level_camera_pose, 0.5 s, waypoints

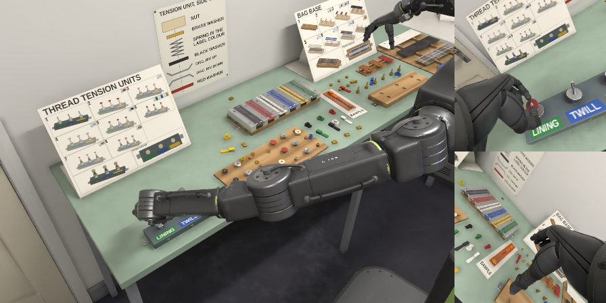R 491 642 1287, 0 100 0, -72 0 69, 81, tips 13 -10 103, 18 89 104, 3 90 105, -11 90 102, -24 88 86. L -230 867 732, 17 97 16, 69 0 -73, 9, tips 15 -24 90, 15 -53 91, 5 -37 56, -8 -34 50, -18 -34 46. Base. Camera 933, -3 65 76, 100 4 0
R623660572500600500428500569081t500500500i500500500m500500500r500500500l500500500 L442717433517597516569500427009t500500500i500500500m500500500r500500500l500500500 B500500500

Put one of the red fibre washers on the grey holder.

L443721433517597515569500427000t500498499i501504498m500500501
